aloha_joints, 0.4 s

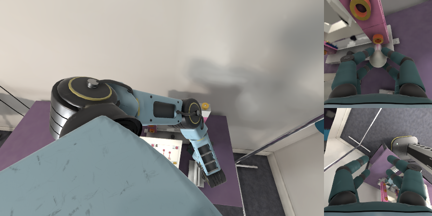R joints 68 57 -63 107 -99 101 51, 463 -261 1120, 0 0 -100, -100 9 0, 39, tips 18 -27 131, 19 28 131, -19 27 131, -19 -27 131. L joints 56 -4 -133 63 -134 93 46, 393 149 810, 39 70 -60, 67 -66 -34, 13, tips 19 14 130, 19 -15 130, -19 -16 130, -19 15 130. Torso joints 853. Base. Head 52 56. Camera 98 54 1541, 34 44 -83, 79 -61 0
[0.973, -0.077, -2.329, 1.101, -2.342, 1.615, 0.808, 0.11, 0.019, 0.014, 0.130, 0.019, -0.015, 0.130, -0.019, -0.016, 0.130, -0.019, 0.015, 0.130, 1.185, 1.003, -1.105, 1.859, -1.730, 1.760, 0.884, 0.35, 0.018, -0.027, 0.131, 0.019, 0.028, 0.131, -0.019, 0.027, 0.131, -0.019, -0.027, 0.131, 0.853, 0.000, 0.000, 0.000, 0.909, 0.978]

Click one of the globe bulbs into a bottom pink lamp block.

[0.988, -0.053, -2.335, 1.101, -2.347, 1.590, 0.790, 0.00, 0.019, 0.005, 0.126, 0.019, -0.001, 0.124, -0.019, 0.000, 0.124, -0.019, 0.000, 0.124, 1.185, 1.003, -1.105, 1.860, -1.730, 1.760, 0.884, 0.35, 0.018, -0.028, 0.131, 0.019, 0.027, 0.131, -0.019, 0.028, 0.131, -0.019, -0.028, 0.131, 0.853, 0.000, 0.000, 0.000, 0.906, 0.978]
